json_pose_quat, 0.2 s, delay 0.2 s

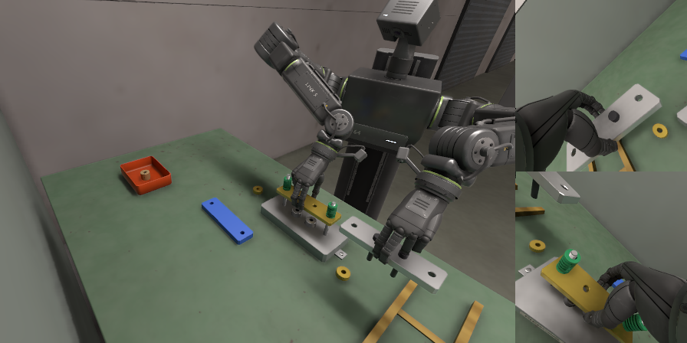R 519 -78 939, 0 1 -100, 96 -30 0, 43, tips 13 11 105, 20 66 105, 6 67 105, -9 36 47, -18 35 43. L 646 120 1009, 0 0 -100, -95 30 0, 43, tips 13 -11 105, 20 -67 105, 6 -67 105, -8 -36 47, -18 -35 42. Camera 1062 68 1368, -74 -40 -54, -51 86 7
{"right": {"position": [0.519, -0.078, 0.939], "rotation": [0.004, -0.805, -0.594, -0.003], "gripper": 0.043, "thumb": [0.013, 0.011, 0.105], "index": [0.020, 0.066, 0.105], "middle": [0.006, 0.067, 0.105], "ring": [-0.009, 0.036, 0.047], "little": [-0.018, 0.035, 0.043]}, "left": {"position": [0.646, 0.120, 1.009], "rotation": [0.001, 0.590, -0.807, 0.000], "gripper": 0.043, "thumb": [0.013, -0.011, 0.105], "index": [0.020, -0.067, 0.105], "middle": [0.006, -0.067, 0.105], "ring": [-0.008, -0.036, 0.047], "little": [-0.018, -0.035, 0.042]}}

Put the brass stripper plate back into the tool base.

{"right": {"position": [0.517, -0.077, 0.930], "rotation": [0.004, -0.804, -0.595, -0.003], "gripper": 0.028, "thumb": [0.015, 0.043, 0.096], "index": [0.018, 0.048, 0.102], "middle": [0.006, 0.050, 0.100]}, "left": {"position": [0.645, 0.120, 1.013], "rotation": [0.000, 0.591, -0.807, 0.001], "gripper": 0.028, "thumb": [0.016, -0.046, 0.094], "index": [0.018, -0.048, 0.101], "middle": [0.005, -0.050, 0.100], "little": [-0.018, -0.035, 0.043]}}
